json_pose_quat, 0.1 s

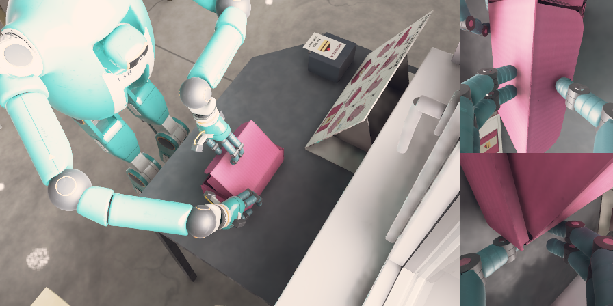R 600 -145 54, 14 63 -76, 15 75 65, 20, tips 0 -19 146, 12 18 147, -12 18 147. L 490 -78 150, 23 -1 -97, -97 2 -23, 40, tips 0 29 146, 12 -28 147, -12 -28 147. Base. Camera 916 -529 1185, -35 38 -86, 84 53 -11
{"right": {"position": [0.600, -0.145, 0.054], "rotation": [0.039, 0.096, 0.934, 0.343], "gripper": 0.020, "thumb": [0.000, -0.019, 0.146], "index": [0.012, 0.018, 0.147], "middle": [-0.012, 0.018, 0.147]}, "left": {"position": [0.490, -0.078, 0.150], "rotation": [0.080, -0.696, 0.708, -0.086], "gripper": 0.040, "thumb": [0.000, 0.029, 0.146], "index": [0.012, -0.028, 0.147], "middle": [-0.012, -0.028, 0.147]}, "base": [0.000, 0.000, 0.000]}

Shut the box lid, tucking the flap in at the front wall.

{"right": {"gripper": 0.019, "thumb": [0.000, -0.019, 0.145], "index": [0.012, 0.018, 0.146]}, "left": {"position": [0.505, -0.078, 0.136], "rotation": [0.038, -0.700, 0.712, -0.040], "gripper": 0.039, "thumb": [0.000, 0.028, 0.145], "index": [0.012, -0.027, 0.147]}}
